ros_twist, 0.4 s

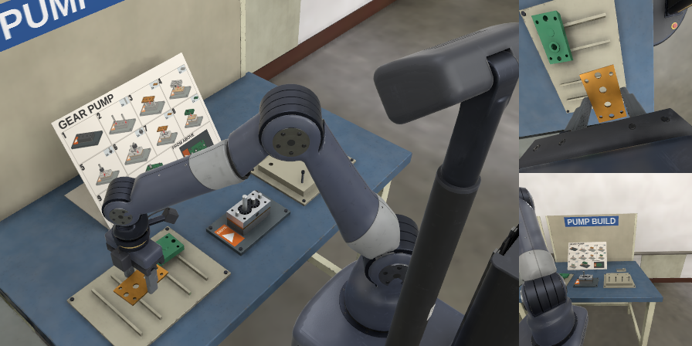R 429 329 134, 0 0 -100, -99 -10 0, 56. Base. Camera -222 700 1081, 49 -55 -67, -74 -68 2

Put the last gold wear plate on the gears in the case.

twist: {linear: {x: 0.022, y: -0.223, z: 0.015}, angular: {x: 0.01, y: 0.00, z: -0.05}}
gripper: {position: 0.046}
cmd_vel: {linear: {x: 0.000, y: 0.000}, angular: {z: 0.000}}
